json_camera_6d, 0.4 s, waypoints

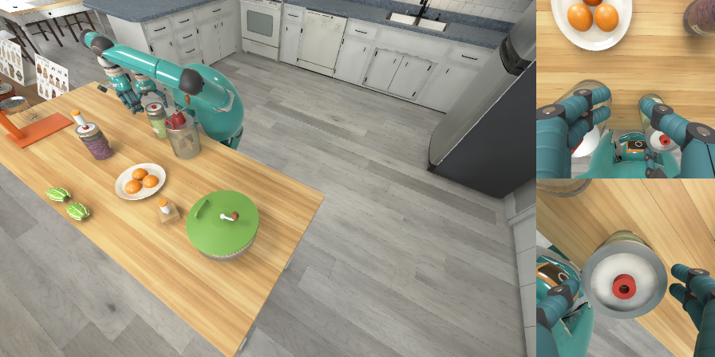R -588 -369 1149, -5 64 76, -94 23 -26, 99, tips 0 -60 146, 12 56 147, -12 56 147. L -580 -301 952, -5 64 77, -83 -46 33, 32, tips 0 25 145, 12 -24 147, -12 -24 146. Base. Camera 854, 5 -64 -77
{"right": {"position": [-0.588, -0.369, 1.149], "rotation": [0.341, 0.732, -0.590, -0.938, 0.228, -0.259], "gripper": 0.099, "thumb": [0.000, -0.060, 0.146], "index": [0.012, 0.056, 0.147], "middle": [-0.012, 0.056, 0.147]}, "left": {"position": [-0.580, -0.301, 0.952], "rotation": [-0.561, 0.616, -0.553, -0.826, -0.458, 0.328], "gripper": 0.032, "thumb": [0.000, 0.025, 0.145], "index": [0.012, -0.024, 0.147], "middle": [-0.012, -0.024, 0.146]}, "base": [0.000, 0.000, 0.000]}

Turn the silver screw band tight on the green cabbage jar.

{"right": {"position": [-0.588, -0.368, 1.149], "rotation": [0.889, 0.380, -0.256, -0.454, 0.666, -0.591], "gripper": 0.101, "thumb": [0.000, -0.060, 0.146], "index": [0.012, 0.058, 0.147], "middle": [-0.012, 0.058, 0.147]}, "left": {"position": [-0.580, -0.301, 0.952], "rotation": [-0.561, 0.616, -0.553, -0.826, -0.458, 0.328], "gripper": 0.031, "thumb": [0.000, 0.025, 0.145], "index": [0.012, -0.024, 0.147], "middle": [-0.012, -0.024, 0.146]}, "base": [0.000, 0.000, 0.000]}
